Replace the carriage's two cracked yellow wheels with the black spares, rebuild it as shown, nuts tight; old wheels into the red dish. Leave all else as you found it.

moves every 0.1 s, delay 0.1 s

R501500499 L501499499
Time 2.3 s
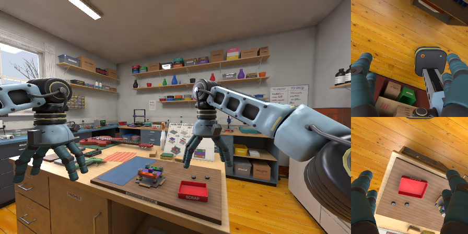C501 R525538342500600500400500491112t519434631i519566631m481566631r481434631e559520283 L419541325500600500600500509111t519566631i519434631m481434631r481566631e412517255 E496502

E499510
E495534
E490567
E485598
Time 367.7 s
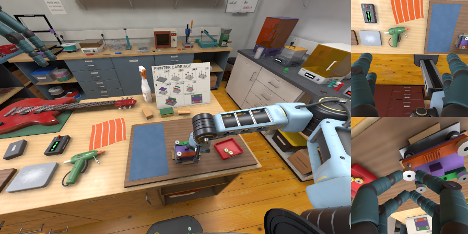C544 R528620322508595529404500527015t519484630i519515631m481507628r481494628e598552302 L409523319500600500598500519111t519566631i519434631m481434631r481566631e410500249 E490545

R500506499
R500505499
hold
hold
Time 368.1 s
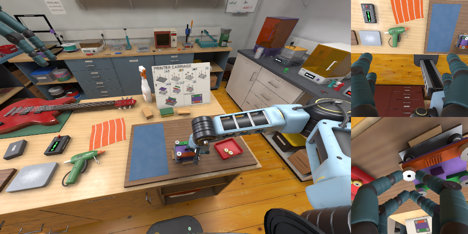C544 R528622322508595529404500527015t519484630i519515631m481507628r481494628e598553303 L409523319500600500598500519111t519566631i519434631m481434631r481566631e409500249 E490545

hold
R503500497500524501500t500511496i500480491m500491495r500509495
R505500496500549501500t500512495i500479490m500489494r500511494e484504510
R506500494500568501500t500512496i500478490e478504513
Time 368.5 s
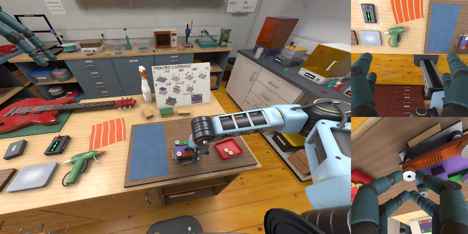C544 R528622322511596527408500539015t518484630i519515631m481506628r481494628e597553303 L409523319500600500598500519111t519566631i519434631m481434631r481566631e409500249 E490545

R505500492500575500500e479507512
R504500491500577500500e483509509
R502500490500577500500
R500500490500578500500
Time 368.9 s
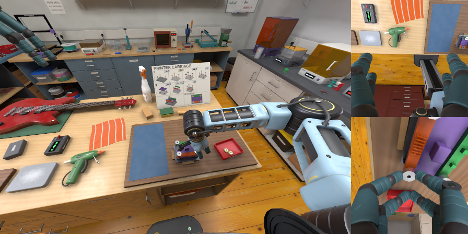C544 R531622319528596507478500598015t518484630i519515631m481506627r481494627e590556307 L409523319500600500598500519111t519566631i519434631m481434631r481566631e409500248 E490545

R499500490500578500500
R497500490500578500500
R495500491499578500500
R493500493499578500500e514506492
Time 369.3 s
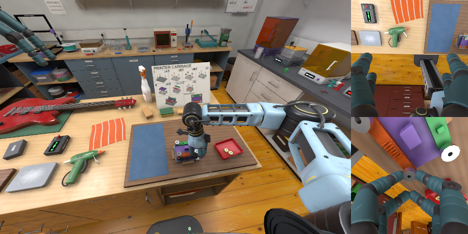C544 R530622316522596483562500579015t518484630i519515631m481506627r481494627e591559306 L409523319500600500598500519111t519566631i519434631m481434631r481566631e409500248 E490545

R492500494499578500500e517503490
R492500496500578500500
R491500498500578500500
R491500500500578501500
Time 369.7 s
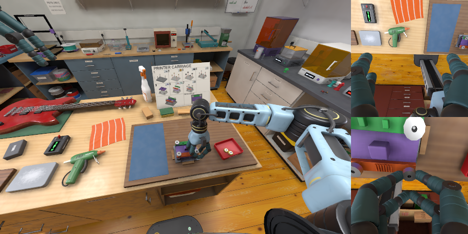C544 R527622314504596472599500513015t518484630i519515631m481506627r481494627e595560304 L409523319500600500598500519111t519566631i519434631m481434631r481566631e409500249 E490545

R492500502499578501500
R493500504499578501500
R494500505499578501500
R495500506500578501500e519497482
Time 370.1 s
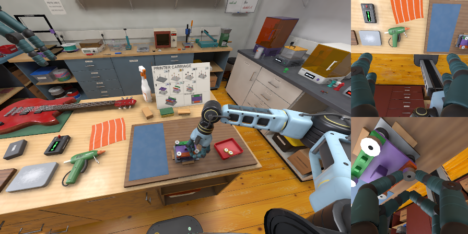C544 R524623316478596482565500424015t518484630i519515631m481506627r481494627e606561296 L409523319500600500598500519111t519566631i519434631m481434631r481566631e409500249 E490545

R497500507500578501500e515496485
R499500507500578501500
R501500507500578502500
R503500507500578502500
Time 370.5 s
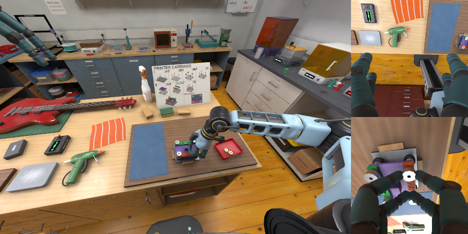C544 R523623319472596503493501400015t518484631i519515631m481506627r481494627e610560292 L409523319500600500598500519111t519566631i519434631m481434631r481566631e410500249 E490545

R504500506500578502500
R506500505500578501500e488507512
R507500504500574501500e482507516
R505500502500554501500
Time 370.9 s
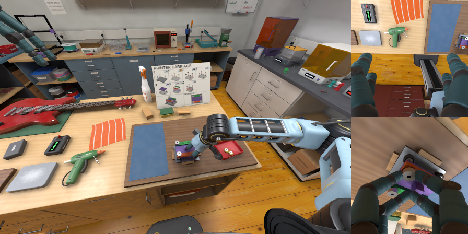C544 R525622322485596525413500450015t518484631i519515631m481506627r481494627e608562294 L409523319500600500598500519111t519566631i519434631m481434631r481566631e410500249 E490545

hold
R502500499501513500500
hold
hold
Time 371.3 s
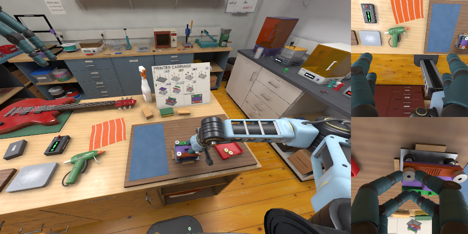C544 R526623322492595529403499475015t518484631i519515631m481506627r481494627e606563296 L409523319500600500598500519111t519566631i519434631m481434631r481566631e409500249 E490545

R500500499500500500500
R500499499500498500500t500507498i499489496m500495498r500505498
R500499499500497500500t500501500i500501500m500501500r500501500
R499498498500484500500t500498500i500502500m500502500r500498500
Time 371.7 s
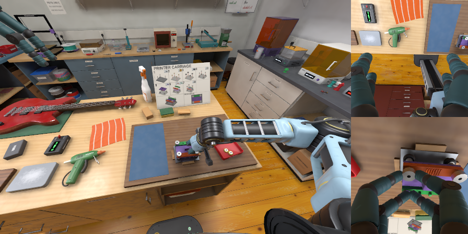C544 R526623322492595529403500474015t518484631i519515631m481506628r481494628e605563296 L409523319500600500598500519111t519566631i519434631m481434631r481566631e409500249 E490545

R496497497500463500500t500496500i500504500m500504500r500496500
R495496496500444499500t500494500i500506500m500509501r500490501
R495497495500433500500t500494500m500511502r500488502
R496498494501428500500t500498500m500510502r500490502e510491491
